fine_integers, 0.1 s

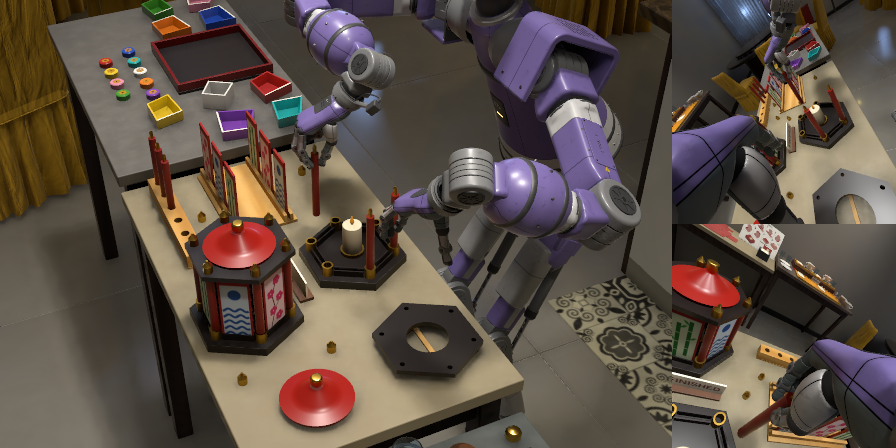R 454 -14 169, 4 -1 -100, 94 -33 4, 8, tips 15 36 125, 24 58 125, 7 59 126, -10 43 56. L 415 364 223, 1 0 -100, -36 93 0, 96, tips 15 12 123, 21 -106 124, 4 -106 125, -13 -107 122. Base. Camera 1036 1502 1270, -30 -73 -61, -92 39 -2
45405,-1382,16888,25390,17967,370,771,1516,3613,12460,2411,5832,12503,663,5937,12572,-992,4293,5557,41538,36395,22289,-5670,30840,-22,9600,1503,1200,12308,2110,-10567,12423,396,-10621,12530,-1255,-10689,12155,0,0,0

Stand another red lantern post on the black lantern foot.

39944,374,16788,25417,17992,175,0,1531,4915,12051,2287,5310,12303,619,5159,12259,-988,4251,5583,41520,36404,22264,-5670,30836,-25,9600,1503,1200,12308,2110,-10566,12423,396,-10621,12530,-1255,-10689,12155,-14,7,-1
